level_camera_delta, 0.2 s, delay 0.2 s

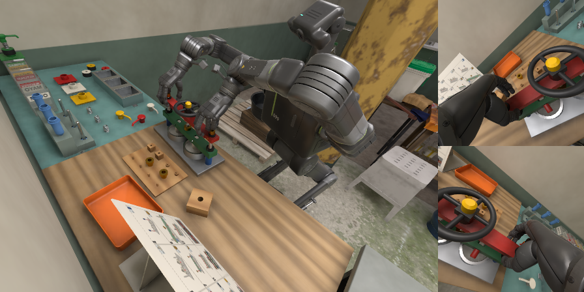R -141 447 747, 0 100 0, -76 0 -65, 37, tips 15 20 125, 24 72 126, 6 72 126, -10 40 66, -22 39 60. L 13 435 568, 0 100 -1, 76 0 65, 37, tips 16 -23 124, 23 -75 125, 6 -76 125, -10 -40 65, -21 -39 59. Base. Camera 605, 8 67 74, 99 -13 0

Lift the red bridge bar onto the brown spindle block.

R500500499500500500480t501522494i499488497m500489496r500500498l501500498 L500513499500500500511t500508501i500497500m501497500r500500502l500500501
